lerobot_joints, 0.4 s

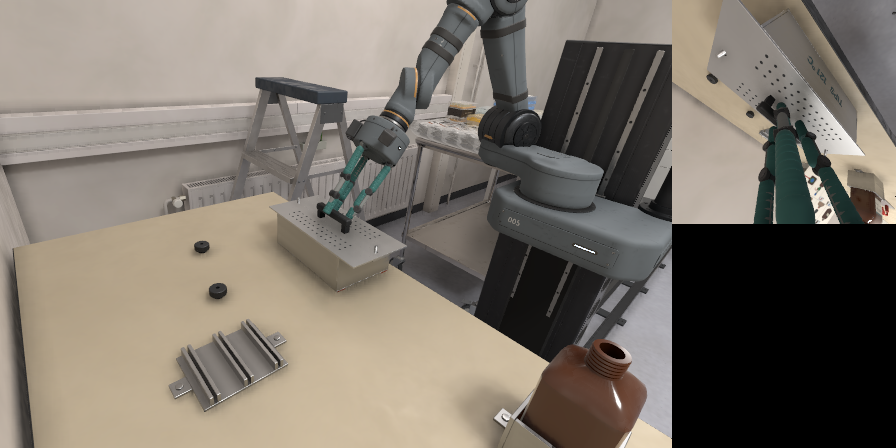R joints 106 -82 16 135 109 17 -46, 432 -261 103, 61 -2 -79, -79 2 -61, 36. Torso joints 657. Base. Camera 876 233 409, -60 -66 -45, -76 64 7
{"j1.pos": 106.5, "j2.pos": -82.4, "j3.pos": 15.7, "j4.pos": 134.7, "j5.pos": 109.1, "j6.pos": 17.1, "j7.pos": -46.4, "grip.pos": 28, "t1.pos": 656.7, "forward.pos": 0.0, "left.pos": 0.0, "turn_left.pos": 0.0}

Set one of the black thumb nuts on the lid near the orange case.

{"j1.pos": 104.4, "j2.pos": -79.7, "j3.pos": 13.2, "j4.pos": 136.2, "j5.pos": 105.2, "j6.pos": 16.9, "j7.pos": -42.8, "grip.pos": 33, "t1.pos": 656.8, "forward.pos": 0.1, "left.pos": 0.0, "turn_left.pos": 0.0}
